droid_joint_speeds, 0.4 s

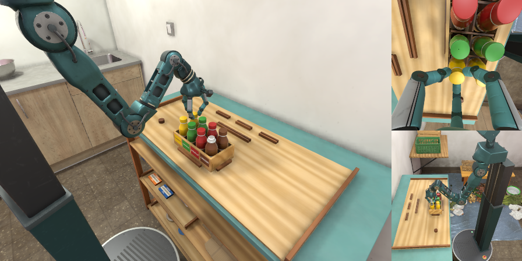R joints 15 16 122 -16 -100 -163, 452 -128 140, 1 0 -100, -77 64 -1, 26, tips 0 -21 152, 19 11 152, -19 11 152. Torso joints 784. Base. Camera -151 -586 577, 66 49 -57, 58 -82 -4

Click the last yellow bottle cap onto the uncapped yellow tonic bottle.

[0.00, 0.00, 0.01, 0.00, -0.01, -0.01, 0.78, 0.000, -0.012, 0.003, 0.015, 0.009, 0.004, -0.016, 0.009, 0.003, 0.000, 0.000, 0.000, 0.000]
